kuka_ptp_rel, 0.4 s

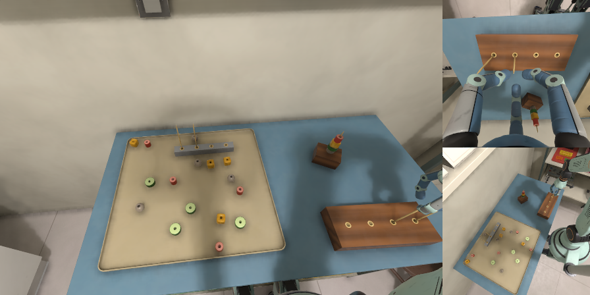R joints 60 6 118 11 51 -123, 189 -336 989, 0 0 -100, 55 84 0, 24, tips 0 -19 146, 17 10 146, -18 10 146. Torso joints 228. Base. Camera 49 201 1469, 61 -7 -79, -11 -99 0

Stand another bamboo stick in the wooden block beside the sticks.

PTP_REL {A1 -10.48, A2 -5.93, A3 2.74, A4 -1.50, A5 1.62, A6 11.68}
GRIP(24.2)
